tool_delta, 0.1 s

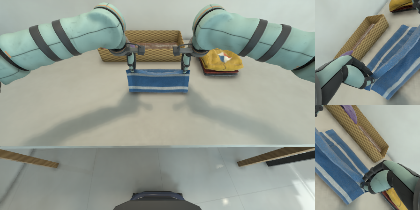R 111 296 387, 0 100 -8, -4 8 100, 1, tips 14 33 104, 18 47 105, 4 47 104. L -102 293 389, -1 100 -7, -6 -7 -100, 0, tips 13 -34 104, 17 -47 105, 3 -46 104. Base. Head 0 34. Camera 400, 0 81 58, 100 0 0

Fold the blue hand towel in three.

R499526505505500500499t501514495i499490497m500497499 L499474505495500500500t501487495i500509497m500503499 B500500500 E500500
